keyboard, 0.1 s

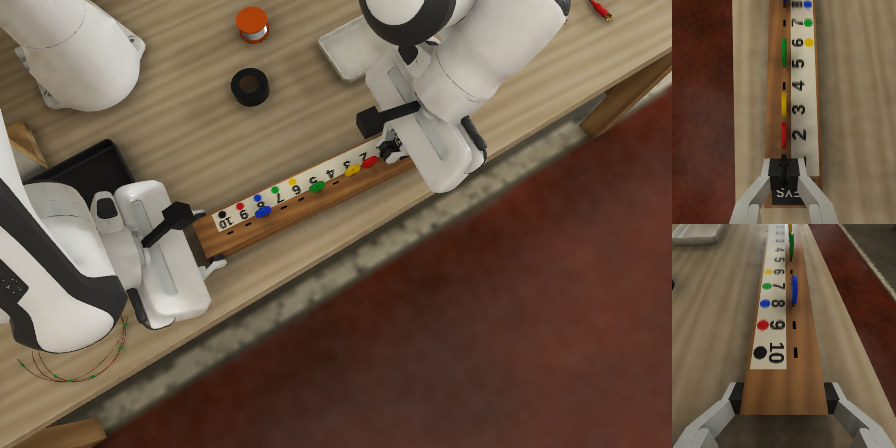R -206 662 176, 74 57 36, 44 0 -90, 60. L 59 621 296, -52 81 -26, -45 0 89, 4. Camera 687, -3 96 29, 100 3 0

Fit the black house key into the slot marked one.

R> x10 L> f2 x4
